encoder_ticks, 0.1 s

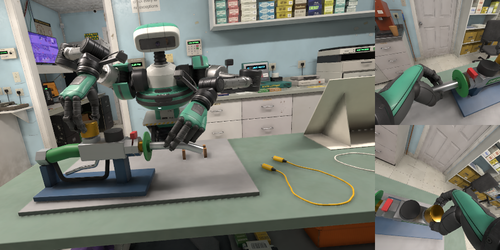R joints 132 30 -116 79 85 -71 68, 663 -160 203, -4 0 -100, 94 -33 -3, 40, tips 13 18 124, 24 73 125, 6 73 125, -10 40 59, -21 40 54. L joints 93 42 -80 85 79 -40 52, 676 61 133, 3 -60 -80, -100 5 -7, 14, tips 16 -31 124, 24 -60 125, 7 -61 125, -10 -42 56, -22 -42 51. Torso joints 179. Base. Camera 1233 111 329, -97 0 -26, 2 100 -9
3549,2387,730,2949,3010,1238,2823,40,13,18,124,24,73,125,6,73,125,-10,40,59,-21,40,54,3103,2521,1141,3010,2948,1593,2643,14,16,-31,124,24,-60,125,7,-61,125,-10,-42,56,-22,-42,51,179,0,0,2048

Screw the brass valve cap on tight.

3537,2270,704,2827,3034,1076,3068,25,18,47,117,22,58,122,6,60,121,-10,40,58,-21,40,52,3104,2519,1140,3008,2948,1592,2642,0,19,-63,109,21,-44,119,5,-45,117,-11,-43,56,-21,-41,51,178,0,0,2048
